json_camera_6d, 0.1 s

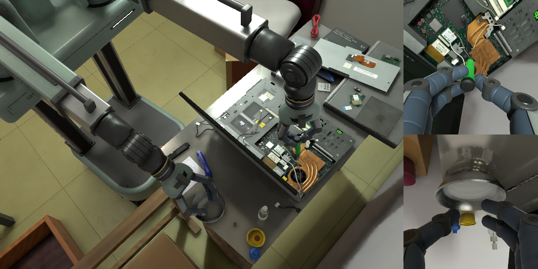R 14 184 795, 68 62 39, 50 -78 38, 26, tips 0 -22 146, 12 21 146, -12 21 147. L 245 11 757, 24 57 78, 97 -12 -21, 6, tips 0 11 145, 12 -11 146, -12 -13 146. Camera 828, -10 -48 -87
{"right": {"position": [0.014, 0.184, 0.795], "rotation": [-0.544, 0.063, 0.837, 0.496, -0.780, 0.381], "gripper": 0.026, "thumb": [0.000, -0.022, 0.146], "index": [0.012, 0.021, 0.146], "middle": [-0.012, 0.021, 0.147]}, "left": {"position": [0.245, 0.011, 0.757], "rotation": [0.027, -0.811, 0.585, 0.970, -0.120, -0.211], "gripper": 0.006, "thumb": [0.000, 0.011, 0.145], "index": [0.012, -0.011, 0.146], "middle": [-0.012, -0.013, 0.146]}}

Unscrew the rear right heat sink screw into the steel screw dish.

{"right": {"position": [0.015, 0.184, 0.795], "rotation": [-0.545, 0.063, 0.836, 0.496, -0.780, 0.381], "gripper": 0.026, "thumb": [0.000, -0.022, 0.146], "index": [0.012, 0.021, 0.146], "middle": [-0.012, 0.021, 0.147]}, "left": {"position": [0.249, 0.012, 0.759], "rotation": [-0.592, -0.553, 0.586, 0.769, -0.605, 0.206], "gripper": 0.000, "thumb": [0.000, -0.003, 0.138], "index": [0.012, 0.000, 0.141], "middle": [-0.012, 0.001, 0.141]}}
